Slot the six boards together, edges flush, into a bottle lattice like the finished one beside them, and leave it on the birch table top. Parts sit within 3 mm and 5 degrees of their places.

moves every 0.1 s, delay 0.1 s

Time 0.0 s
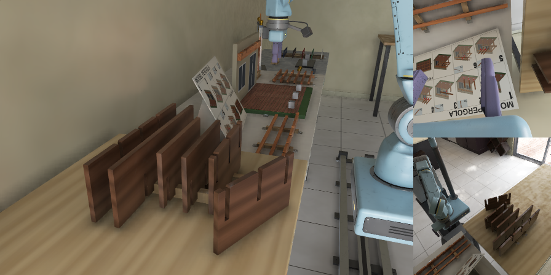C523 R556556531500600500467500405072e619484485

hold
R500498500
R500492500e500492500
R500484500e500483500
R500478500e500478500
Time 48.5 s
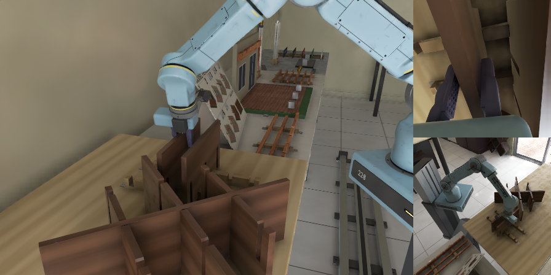C523 R491596461509596525594500467025e550496436

R500503500
hold
R500501500
R500499500
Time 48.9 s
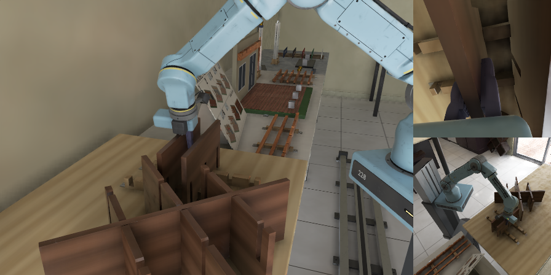C523 R491597461509596525594500467011e549497436

R500495500
R500488500
R500481500
R500480500
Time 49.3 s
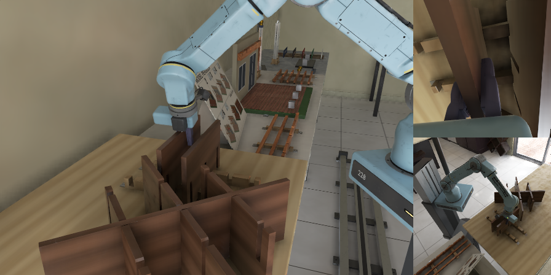C523 R491594461509596526594500467011e550496436

R500484500
R500491500
hold
hold
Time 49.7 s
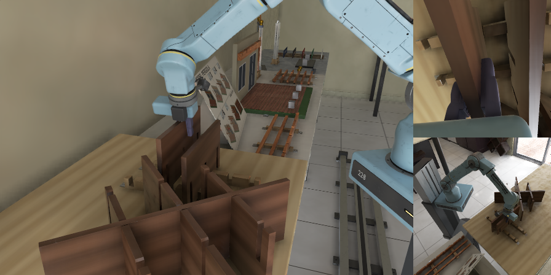C523 R491588461509596526594500467011e552492436

hold
R501487499500499501500
R503473497500498501500
R505462494
R505459491500499500500
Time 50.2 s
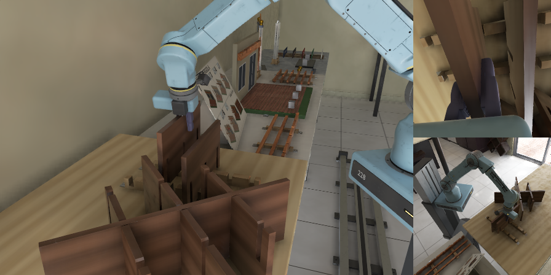C523 R492583461508596526595501469011e555489436

R505457487
R505457482e518484488
R505461476500502500500e516487485
R506466469500505500500e514489486
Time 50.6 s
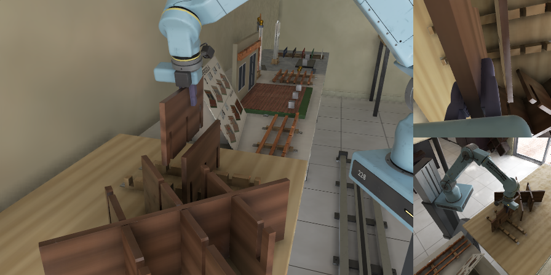C523 R494564455508596526595501469011e564481433

R507473464500507500500
R508480460500509500500
R508489456500510500500
R508493453499512500500
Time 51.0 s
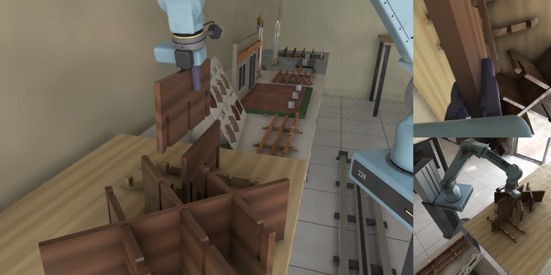C523 R497552440510596525592501460011e569477426

R510498450499513500500
R510503449499514500500
R510506447499514500500
R510507447499514499500
